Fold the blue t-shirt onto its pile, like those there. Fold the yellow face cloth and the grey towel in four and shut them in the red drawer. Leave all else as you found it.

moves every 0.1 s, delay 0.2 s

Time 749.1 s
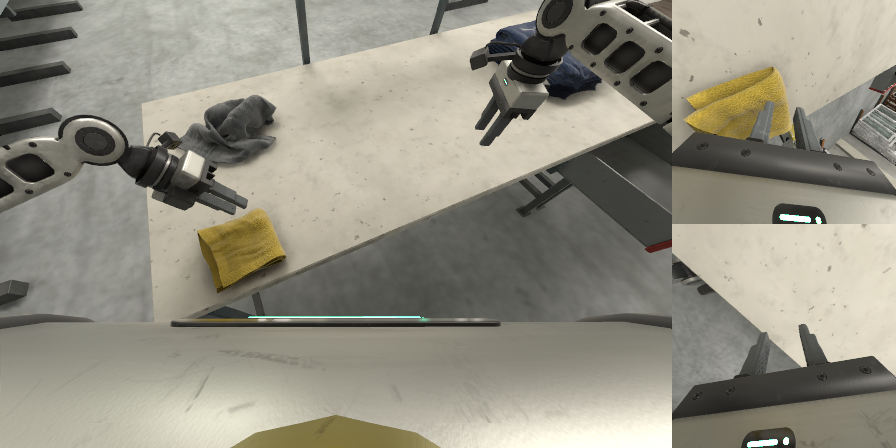C562 R583588353500600500509500600041e610540286 L451598311557582503582443504029e376546253 E500562

R501500500 B500500417
B500500416
B500500415
B500500414
B500500414
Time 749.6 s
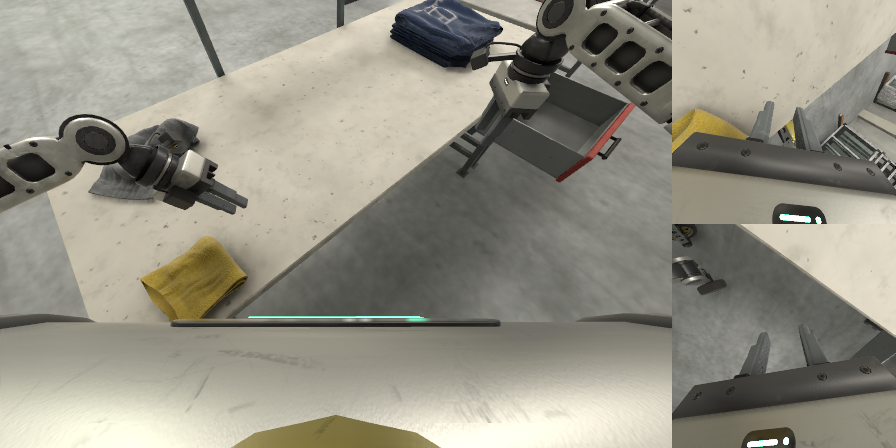C562 R583588353499600500509500600041e610540286 L451598312557582503582443504029e376546253 E500562

B500500415
B500500416
B500500418
B500500421
B500500425
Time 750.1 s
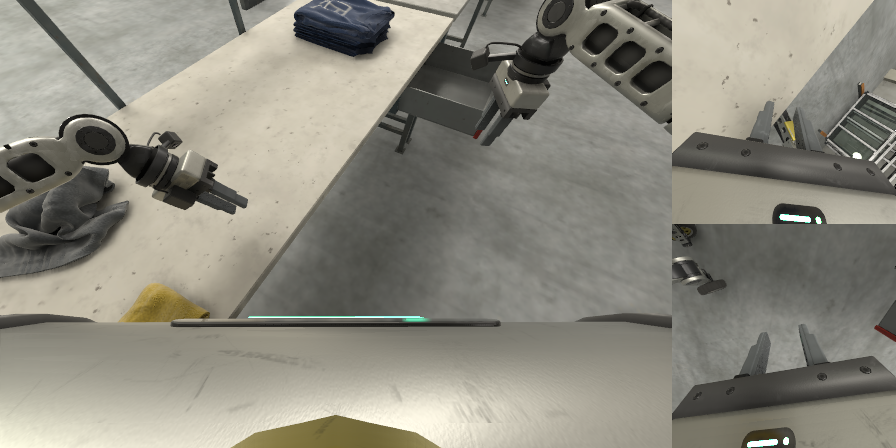C562 R583588353499600500509500600041e610540286 L451598312557582503582443504029e376546253 E500562

B500500428
B500500432
B500500437
R499500500 B500500442
B500500448
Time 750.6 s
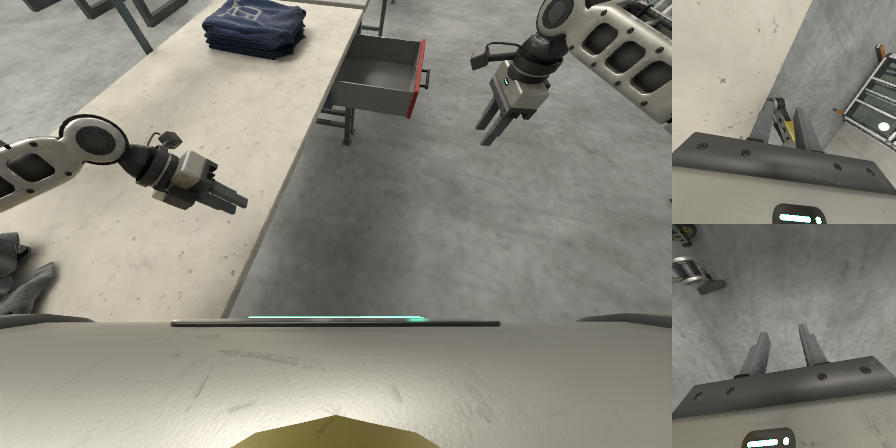C562 R583588353499600500509500600041e610540286 L451598312557582503582443504029e376546253 E500562

B500500454
L500500499 B500500460
B500500466
R499500500 L499500500 B500500473
L499500500 B500500481
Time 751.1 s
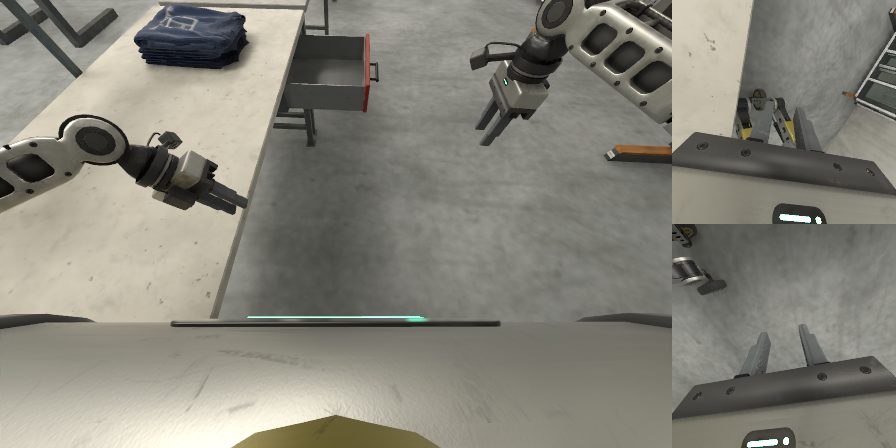C562 R583588353499600500509500600041e610540286 L451598311557582503582443504029e376546253 E500562

R499500501 B500500488
R499500501
B506500499
B518500500
B532500499
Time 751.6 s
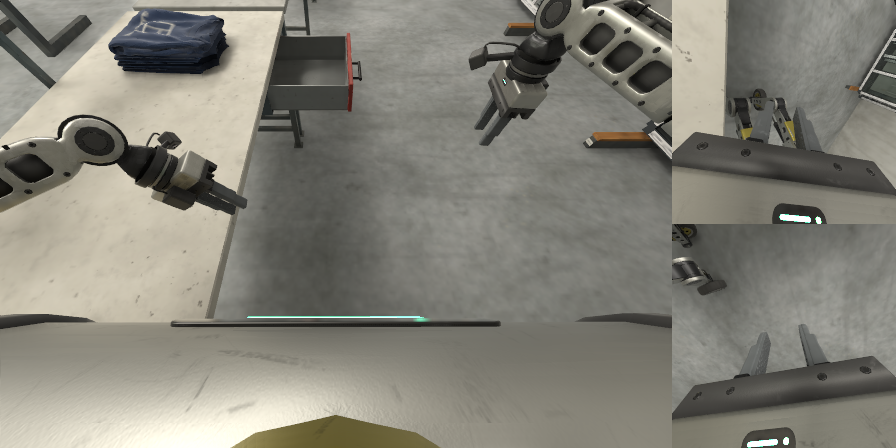C562 R583588353500600500509500600041e609540287 L451598311557582503582443503029e376546253 E500562

L500501502 B544500499
B554500499
B560500499
B563500498
B562500498
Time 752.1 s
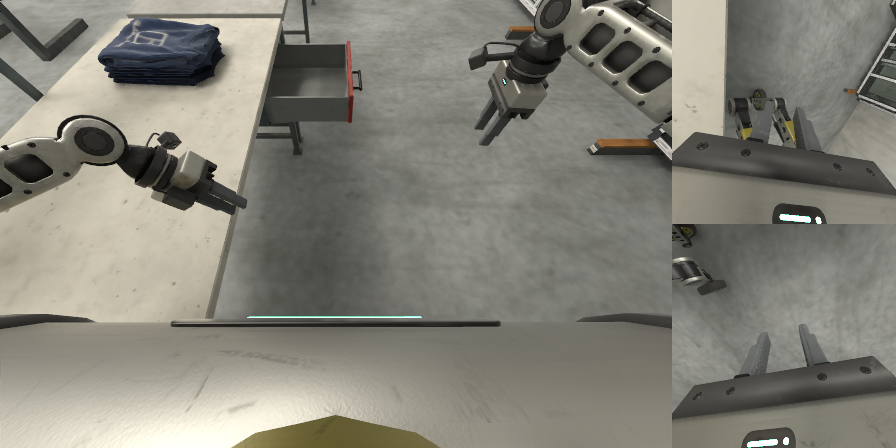C562 R583588353500600500509500600041e609540286 L451598311557582503582443504029e376545253 E500562

B558500499
B551500500
B540500499
B528500499
B514500500
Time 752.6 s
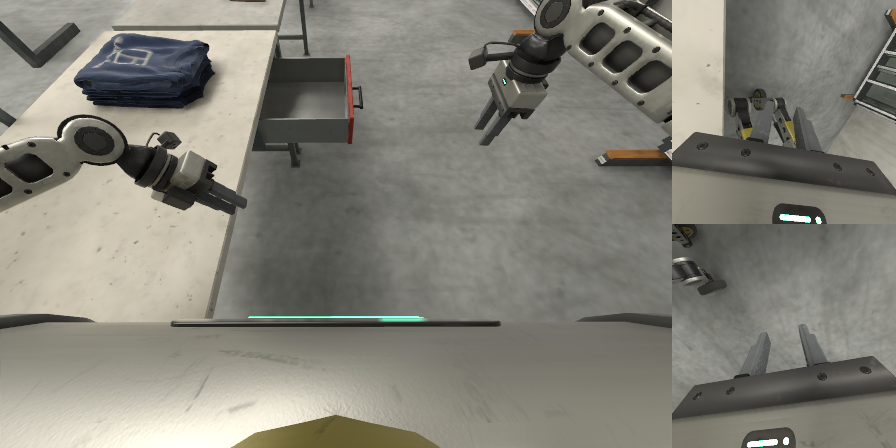C562 R583589353500600499509501600041e609540286 L451598311557582503582443504029e376545252 E500562

B504500502
B499500507
B499500513
B500500521
L499500500 B500500528
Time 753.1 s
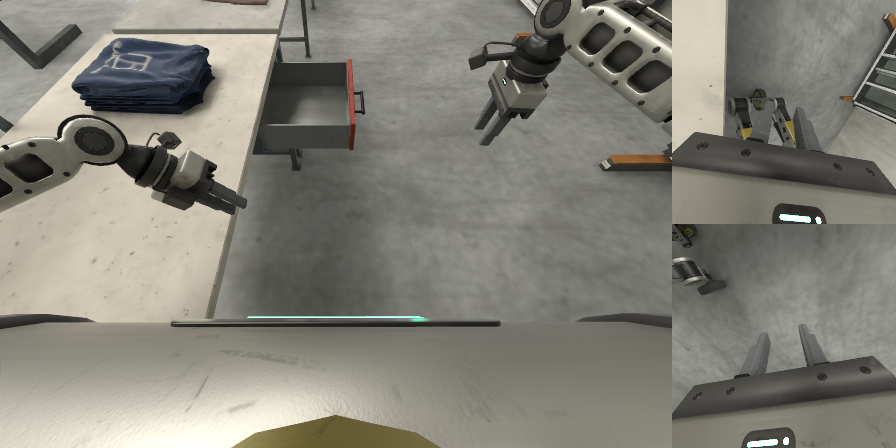C562 R583588353500600500509500600041e609540286 L451598311557582503582443504029e376545253 E500562

R499500500 B500500534
B500500540
R499500501 B501500546
B501500552
B500500558
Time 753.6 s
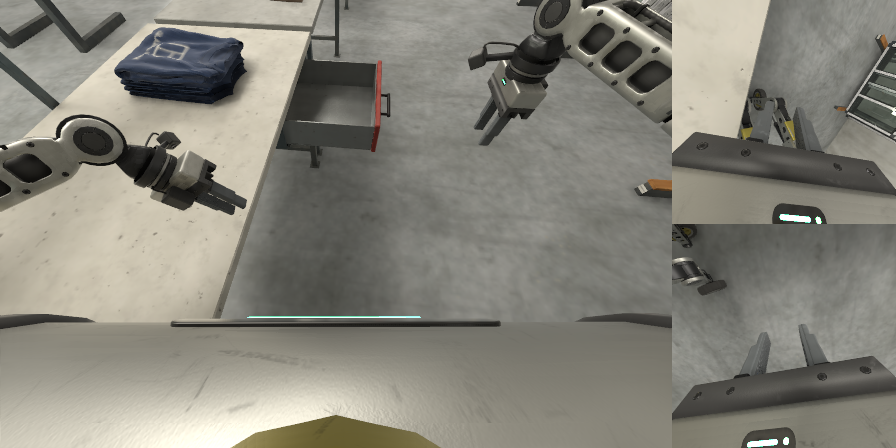C562 R582588353500600500509500600041e609540287 L451598311557582503582443504029e376545252 E500562

B500500563
L499500499 B500500568
B500500572
R499500500501499500500 B500500575
L500500500500499500500 B500500578
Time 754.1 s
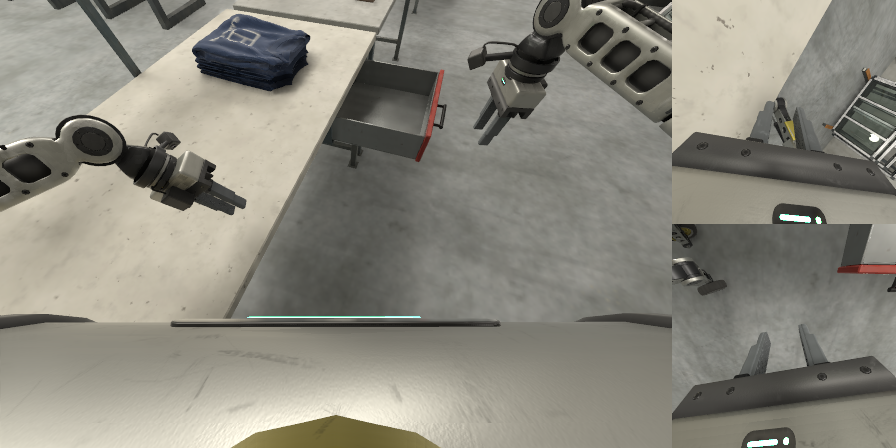C562 R582588353500600500509500600041e609540287 L450598311557582503582443504029e376545252 E500562

B500500581
B500500583
B500500585
B500500586
B500500586
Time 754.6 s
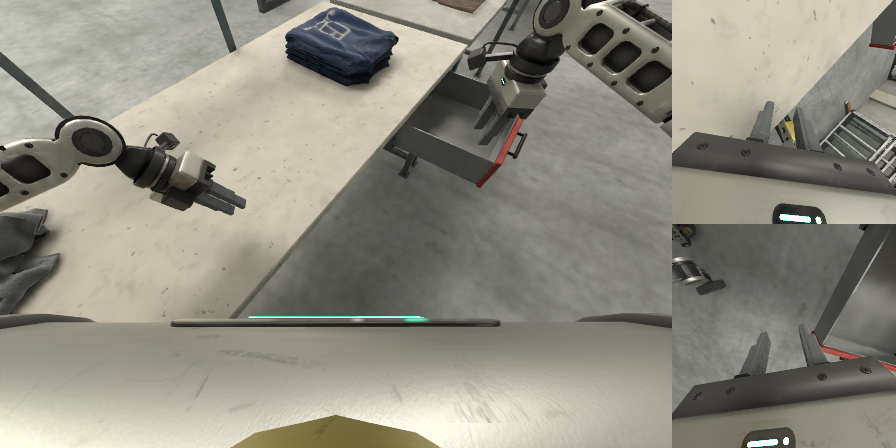C562 R582588353500600500508500600041e609540286 L450598311557582504582443504029e376545252 E500562

B500500586
B500500585
B500500584
B500500582
B500500580
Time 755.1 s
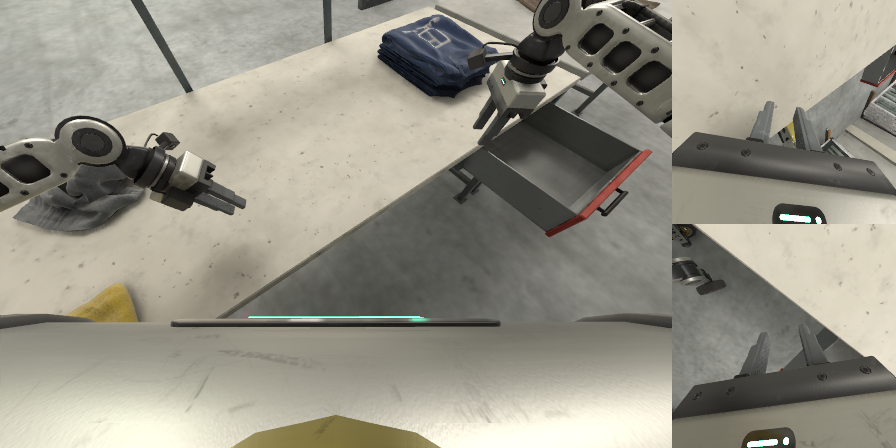C562 R582588353500600500508500600041e609540286 L451598311557582504582443504029e376545252 E500562

B500500577
B500500574
B500500570
B499500565
B499500560
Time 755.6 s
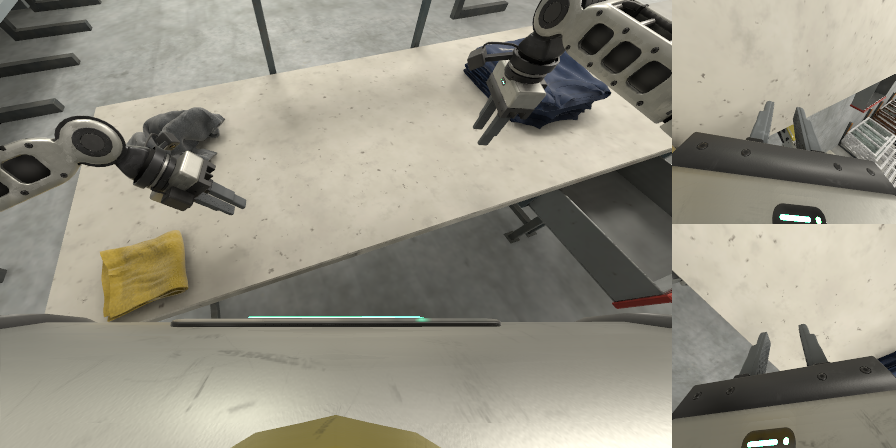C562 R582588353500600500508500600041e609540286 L451598311557582504582443504029e376545252 E500562

B500500555
R501500500 B501500550
B500500544
L501500500 B500500537
L501500500500501500500 B500500531
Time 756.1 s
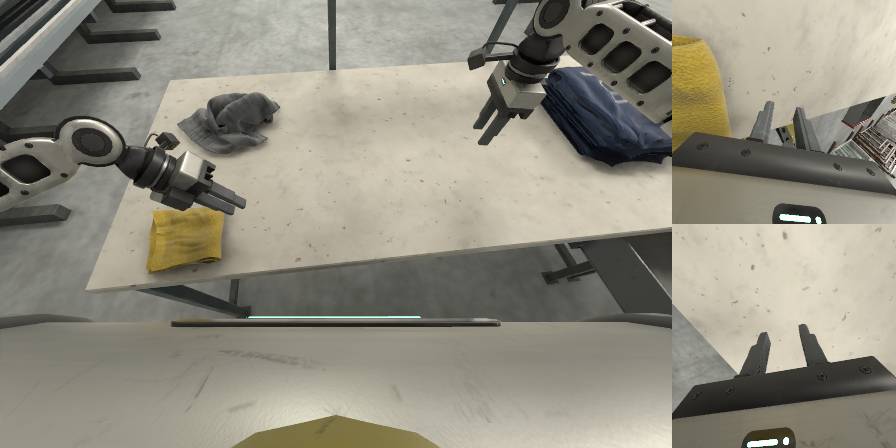C562 R582588353500600500508500600041e609540286 L451598311557582504582443504029e376545252 E500562

B500500524
R501500500 B500500518
R501500499500501500500 B500500511
R501500499 L501500500
hold
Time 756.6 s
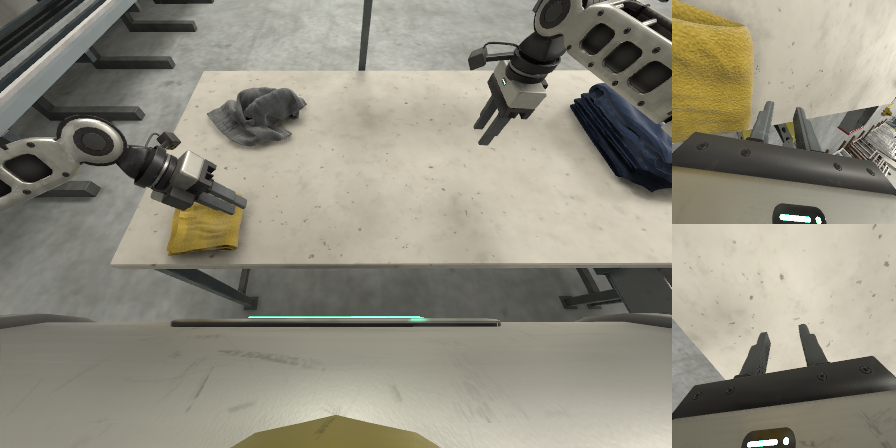C562 R583588353500600500508500600041e609540286 L451598311557582503582443504029e376545253 E500562

hold
hold
hold
B505500502
B518500508
B533500515
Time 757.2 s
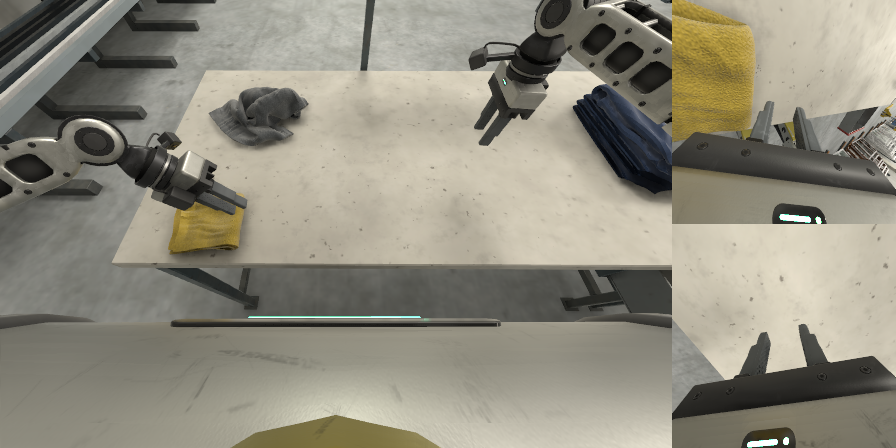C562 R583588353500600500509500600041e609540287 L451598311557582503582443504029e376545253 E500562

B541501519
B537501517
B523500510
hold
hold
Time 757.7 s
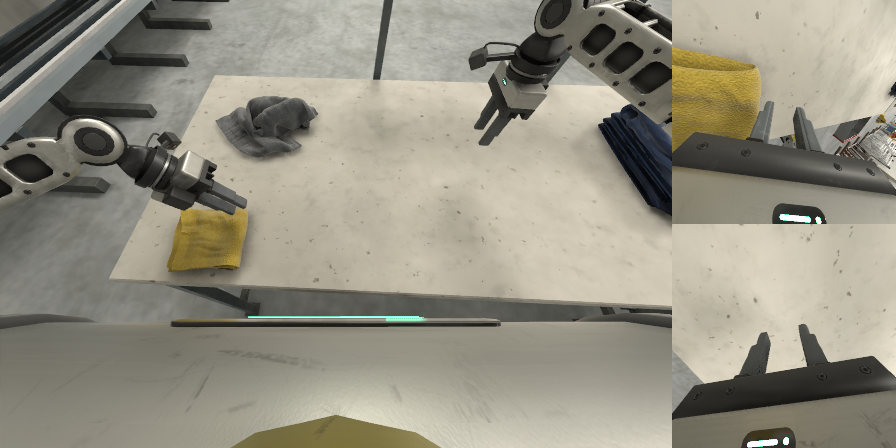C562 R583589353500600500509500600041e610540286 L451599311557582503582443504029e376545252 E500562

hold
hold
hold
hold
R487500499501504501500 L496497511502499503500
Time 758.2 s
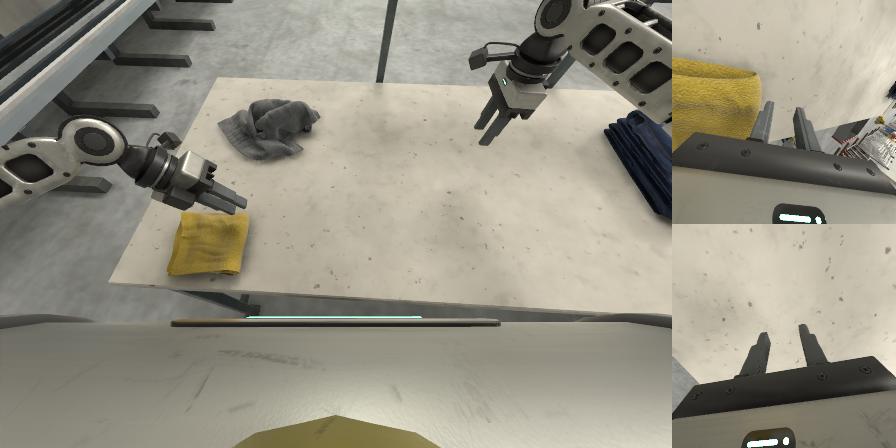C562 R583588353500600500509500600041e610540286 L451598311557582503582443504029e376545253 E500562

R474500499503509502500 L491495523505499505500
R467500500504511502500 L489494528506499506500
R467500500503511502497 L489494527506499507503
R468500500503510503500 L490494527506499507500
R468501501503510503500 L490495527506498507500
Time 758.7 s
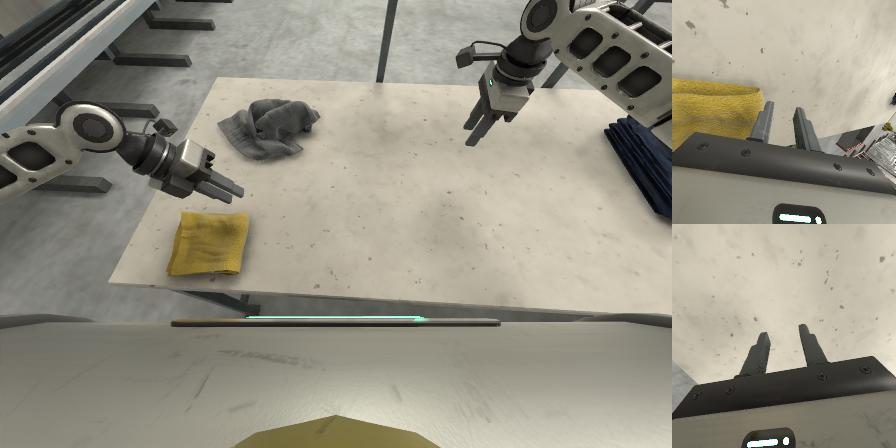C562 R572588353498600505521496598041e607542288 L448596320551585509586449501031e378547257 E500562

R468501501503511503500 L489496526506498506500
R468501501504511502500 L489497526507499506500
R468501502504510502500 L489498526507499507500
R468501502503510503500 L489498526506498507503
R468501502503511503500 L489498526506498506500
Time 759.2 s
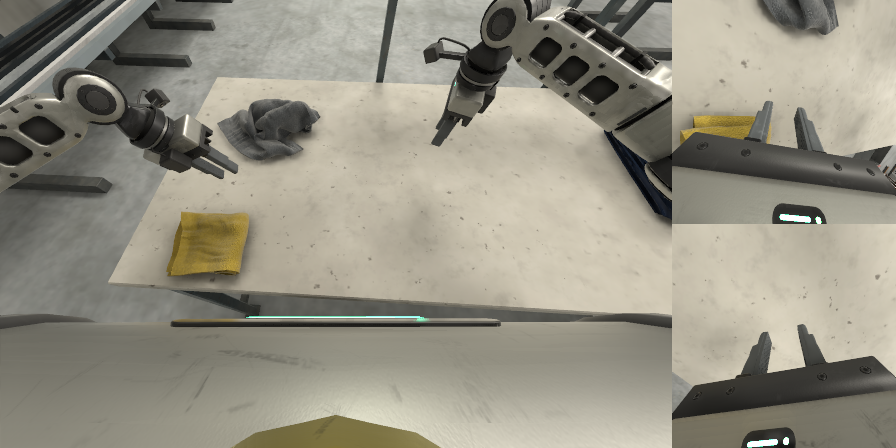C562 R555589353495599512540491591038e602545291 L442594334540589520591459498032e381549263 E500562

R468501502503511502497 L489498526506499507500
R467501502503510502500e484502510 L489499525506499507500
R467501503503510503500 L489500525506498506500
R468501504504510503500 L489500525505498506500
R468502503504510502500 L489500525504498505500
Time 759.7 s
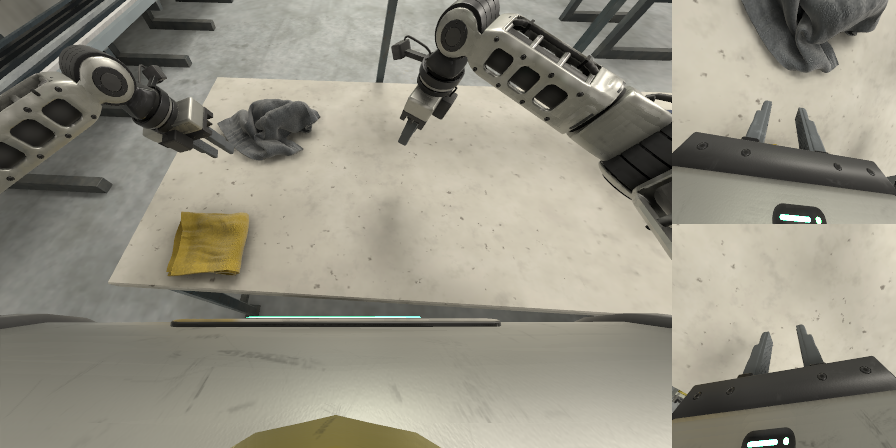C562 R538589354493598519557489581035e593548297 L436593348528591531596471497035e384551269 E500562

R467502503503510503500 L489501524503498505500
R466503504503510505500 L489502523503498505500
R467504505503510505500 L489503524503497505500
R467505506504510505500 L489503524503497504503
R466506508504510505500 L490504523503498504500
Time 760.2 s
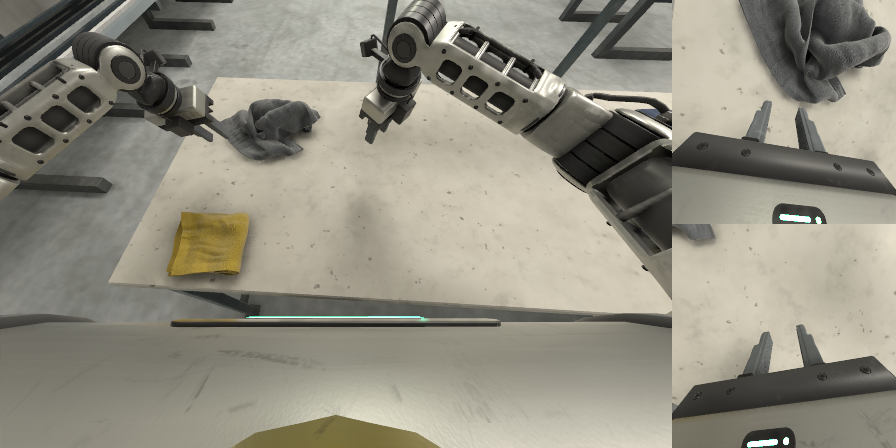C562 R520590356491596526572488568035e581551301 L430594361518591538598481499035e389552276 E500562

R466508508503510505500 L489504523503498505500
R467509509503510505500 L489505524503497505500
R467510510504510505500 L489506523503497505500
R466510511504510505500 L489506523503498505500
R466510511504510506500 L489506523503498504500
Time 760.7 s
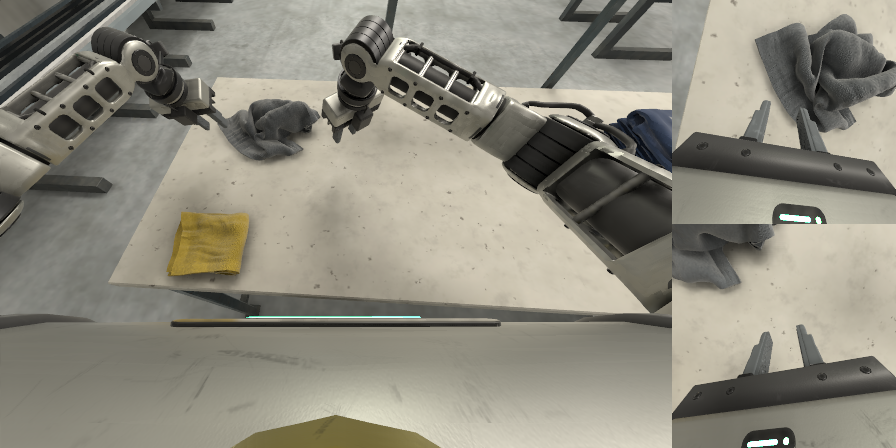C562 R502594361488593534585492553035e567555303 L424596374509590543599489503038e395552283 E500562

R466511512503510506500e470501501 L489507523503497504500
R467512512503510505500 L489508522504497505500
R466511513504510505500 L489508522504498505500
R468511512504509505500 L489508520503498505500
R480507507 L493505512
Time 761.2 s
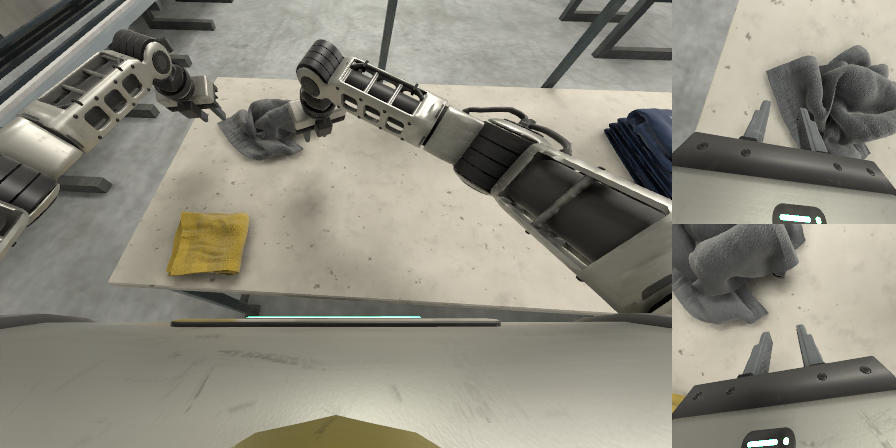C562 R484600367487590541594497535035e549555303 L418600386499588548600497507038e403553290 E500562

R494502502501502501500 L498502504
L500500500
hold
L500500500
hold
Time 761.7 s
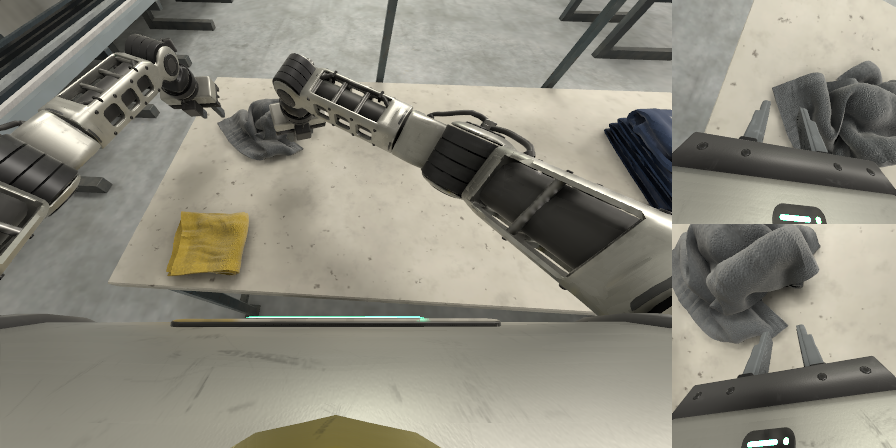C562 R477603369487588545596500529035e543555302 L416602390496587550600500508038e405552292 E500562

R500500501
hold
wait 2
R498503502 L500504503
R496506503499500500500 L500508506
R496508503 L501510508500501500500
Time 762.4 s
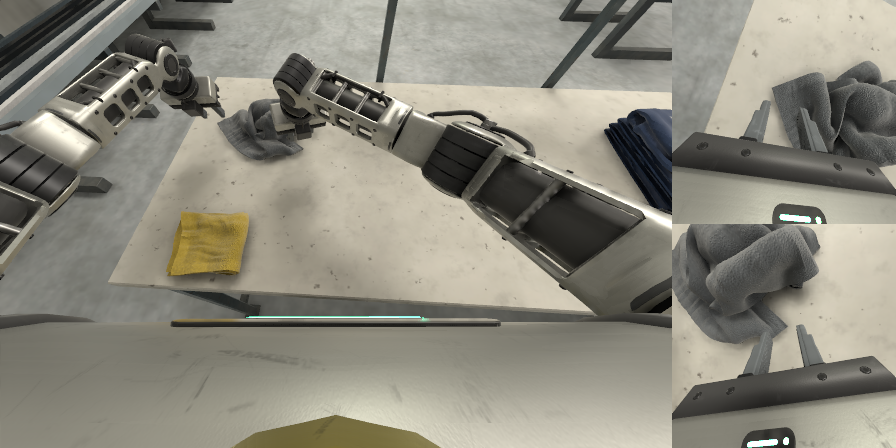C562 R477603370486588545596500529035e542555303 L416602391496587550600500508038e406553292 E500562

R496508503 L501509508
R496508503499500499500 L500509507500501500500
R495508503 L501509508
R495507504499500500500 L500509508500501500500
R496508504 L501508508
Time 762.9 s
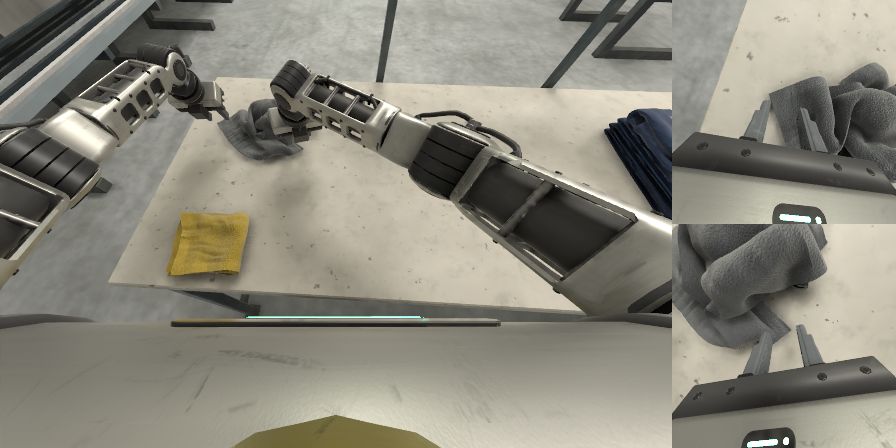C562 R475607372487589543596500529035e537554301 L416608395497587550600500507038e412553296 E500562

R496508504499500500500 L501509507500501500500
R496507503 L500509506
R497504501 L500506504500501500500
hold
hold
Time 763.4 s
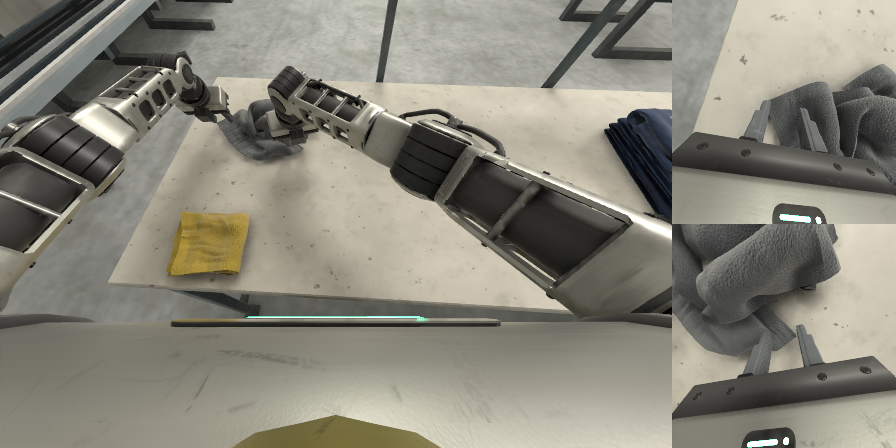C562 R473611373487590542596500529035e531553300 L416612398498587550600500505038e419552300 E500562

hold
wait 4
R499502500 L500502500
R498505500501500500500 L500504500
R497506499 L501505500501500500500
R498506499501500500500 L501504500
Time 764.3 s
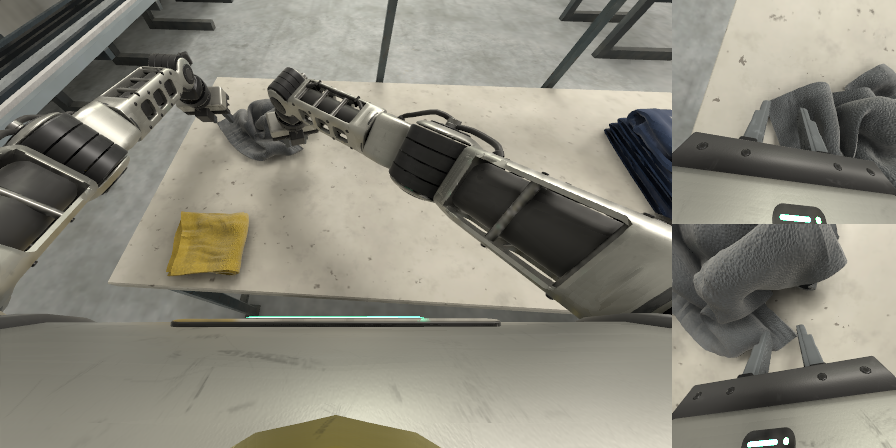C562 R472612373487590542596500529035e530553300 L416612398498587550600500505038e420552300 E500562

R498505499502500501500 L500504499
R498505499 L501504499
R499504500 L501503500
R499502500500500500497
R500500500500500500496
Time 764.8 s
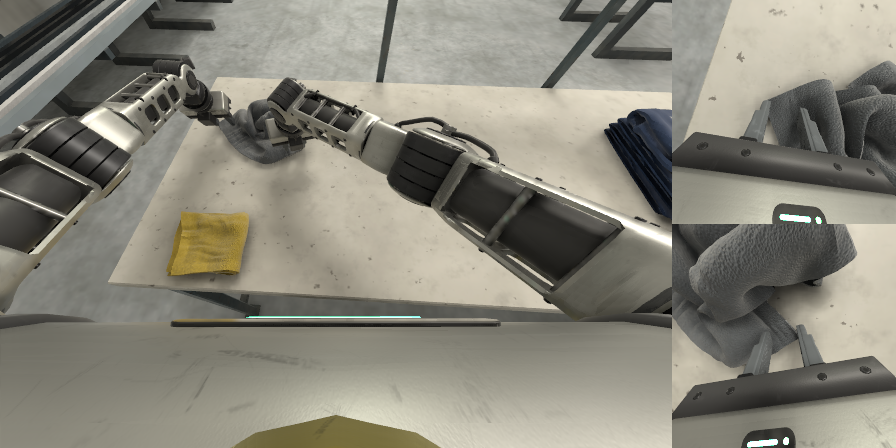C562 R471615373486588545596500529035e530555299 L416614398498586550600500505038e420553300 E500562

hold
R500500500500500500503
hold
hold
hold
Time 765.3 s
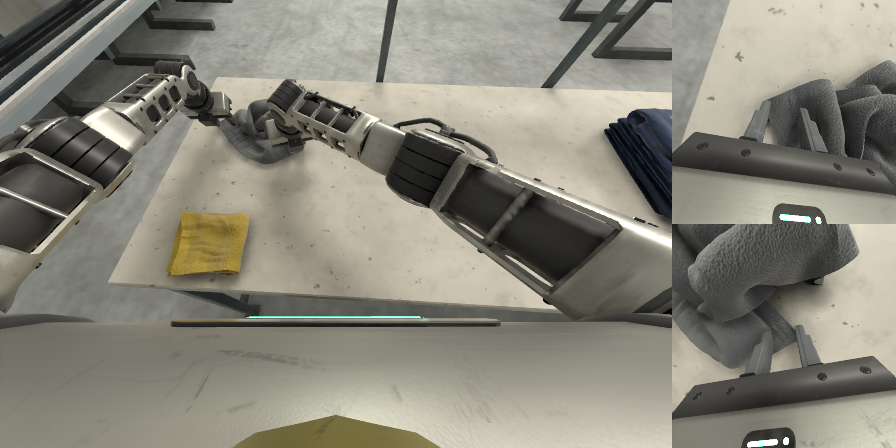C562 R471615373486588545596500529034e530555299 L417615398498586550600500505038e420553300 E500562

R500501500 L500501500
R500502501
R500503501 L500502501
R500502501
R499502501
R499503502 L500500500500500500497
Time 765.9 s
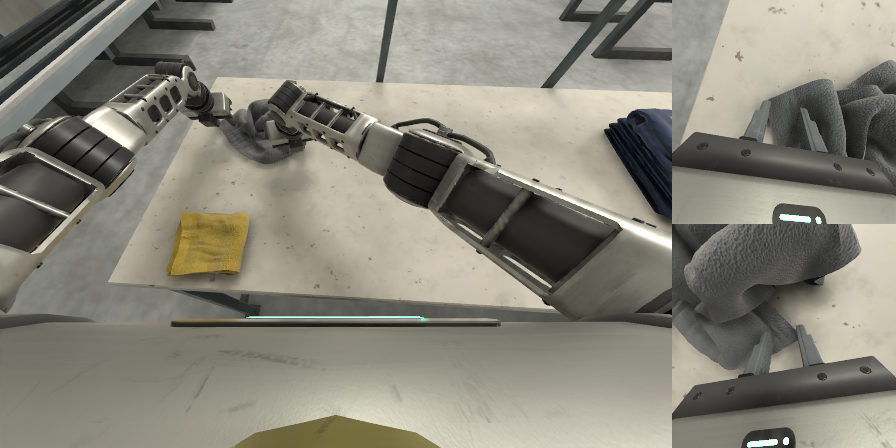C562 R471616373487588545596500529034e529555298 L416615398498586550600500505038e421553300 E500562

R499503502 L500501501
R500503501 L500502501
hold
hold
L500502501
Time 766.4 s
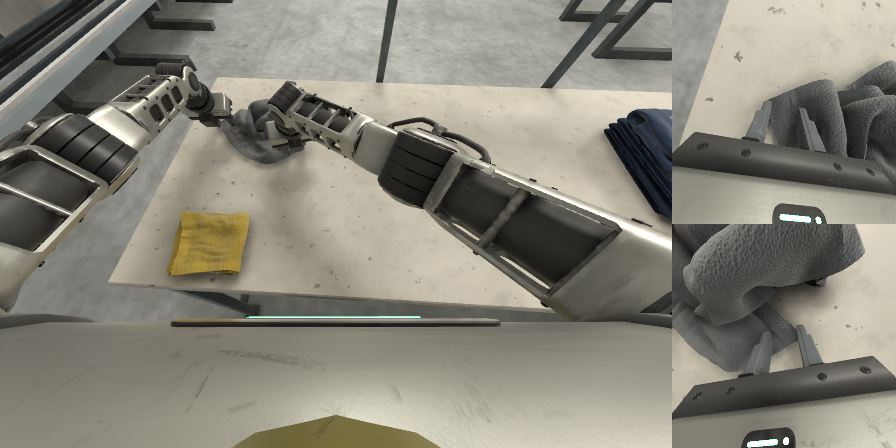C562 R471616374486588545596500529034e527554298 L416616399498586551600500505035e422553301 E500562

R501503501
R501503501500500499495 L500501501500500500497
L500502501
L500502501500500500497
R501504500
L500503500
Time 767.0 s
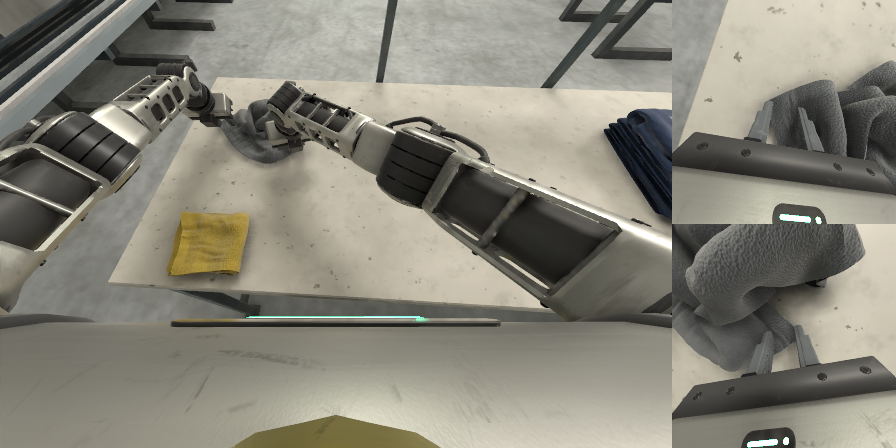C562 R471616374487588545596500529029e526554298 L417616399498586551600500505029e423552301 E500562

hold
L500503501
hold
R501504500499500500495 L500503500499500500497
L501503500
hold
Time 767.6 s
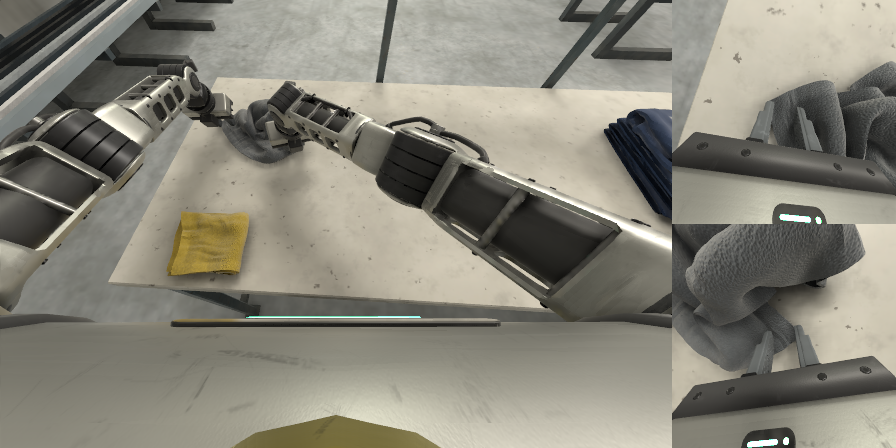C562 R470616374486588545596500529028e526554298 L416616400498586551600500505029e424552302 E500562

hold
R501504501500500499495 L501504500500500500496
hold
L500504500499499500497
hold
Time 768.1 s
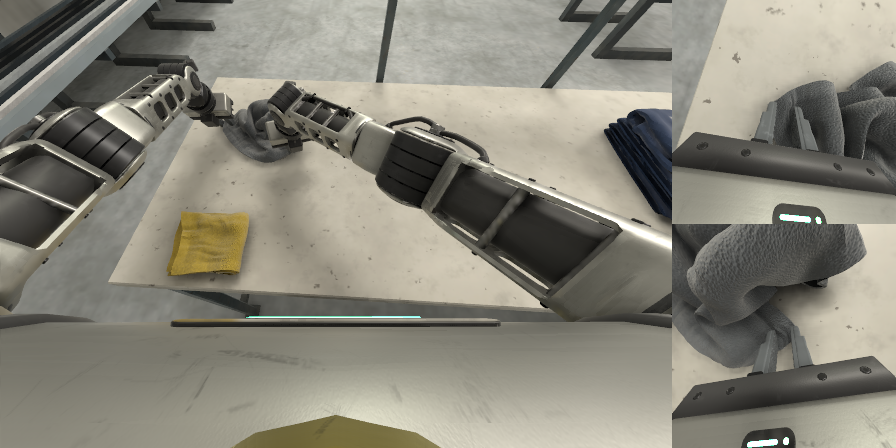C562 R470616374486588545596500529019e526553298 L417616400498586551600500504022e424552302 E500562

hold
hold
R502504500
hold
L500503499500500500503
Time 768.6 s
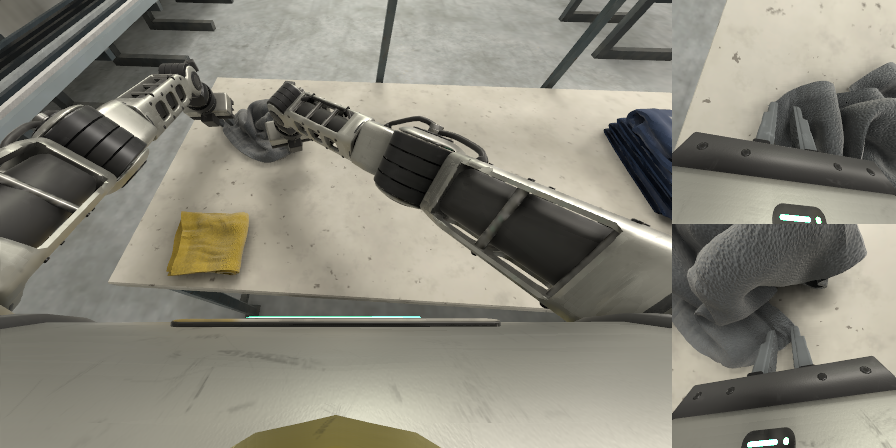C562 R470616374486588545596500529019e526553298 L417616400497586550600500505019e425551303 E500562

hold
L500504499
L500504500499500500497
hold
hold
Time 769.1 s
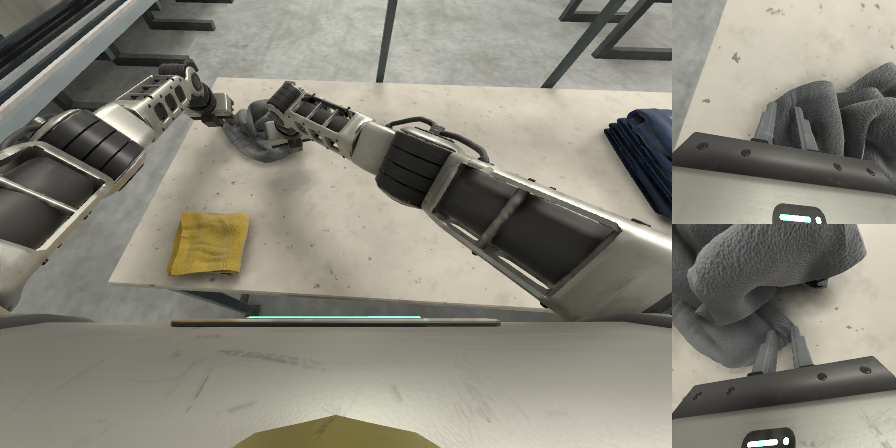C562 R470616374486588545596500529019e526553298 L417616400497586551600500505021e425552302 E500562

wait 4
L500504499500500500503
hold
L499505499499500500500
L499505500499500500497
hold
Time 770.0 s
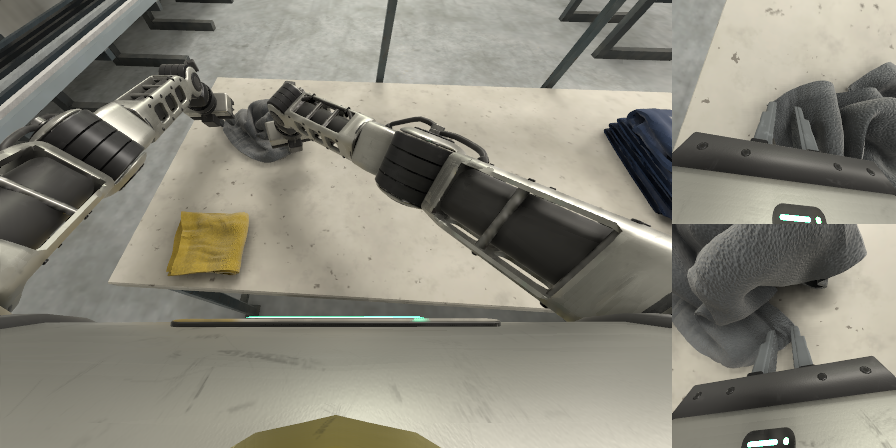C562 R470616374486588545596500529019e526553298 L417616400498586551600500505022e425552302 E500562

L500504499
R501505501
hold
R502504500
L499505499499500500503
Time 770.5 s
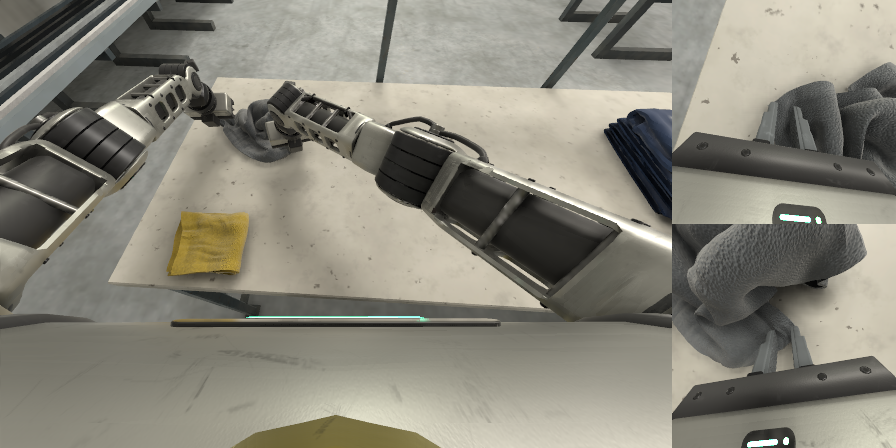C562 R470616374486588545596500529019e525553298 L417616400498586551600500505019e425552302 E500562

R502504500
hold
L500505499499500500497
hold
hold
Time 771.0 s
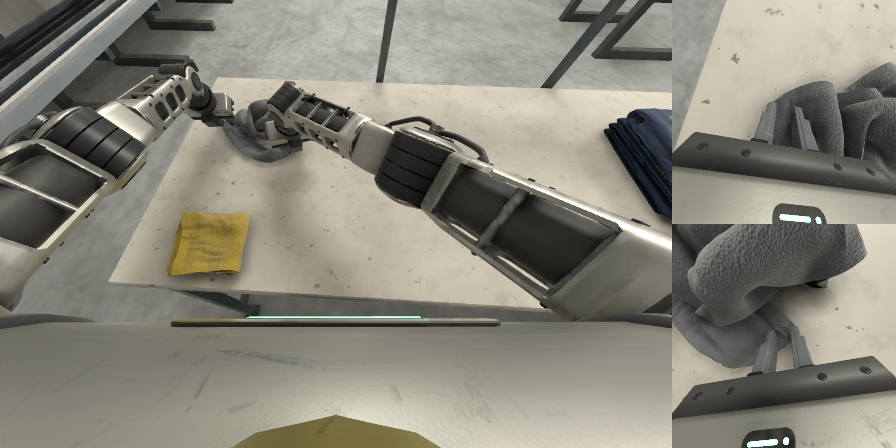C562 R470616374486588545596500529019e526553298 L417616400498586551600500505022e425551302 E500562

hold
R502505500
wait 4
L499506500
R502504500
L500505499499500500503
hold
